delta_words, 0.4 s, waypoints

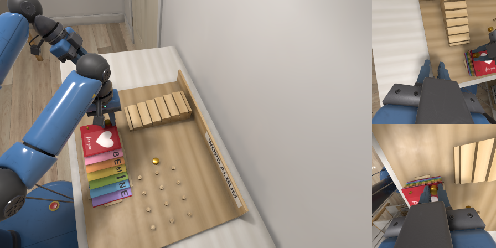R -168 619 409, 0 100 0, 94 0 34, 21. L -245 548 577, 57 82 0, 0 0 -100, 24. Base. Camera 692, 12 82 56, 99 -14 0

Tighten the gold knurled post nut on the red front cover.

R right 0 cw 55 close 21 L right 0 tipaway 0 B500500500
